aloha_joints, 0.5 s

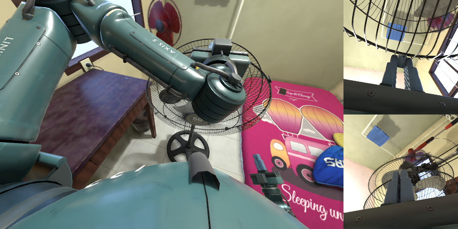R joints -13 34 -17 64 19 57 -47, 416 -362 660, 95 26 19, 4 50 -87, 3. L joints 113 8 -101 123 21 -107 109, 463 -34 1130, 100 -4 2, 4 100 0, 14. Torso joints 321. Base. Head 11 49. Camera 107 15 1246, 65 13 -75, 20 -98 0
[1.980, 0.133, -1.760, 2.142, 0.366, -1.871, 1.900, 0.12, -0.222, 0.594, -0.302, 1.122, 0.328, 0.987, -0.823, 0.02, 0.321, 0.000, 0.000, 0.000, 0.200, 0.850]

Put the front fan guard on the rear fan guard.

[1.964, 0.094, -1.785, 2.108, 0.344, -1.870, 1.913, 0.03, -0.224, 0.596, -0.301, 1.127, 0.329, 0.985, -0.823, 0.06, 0.320, 0.000, 0.000, 0.000, 0.201, 0.847]
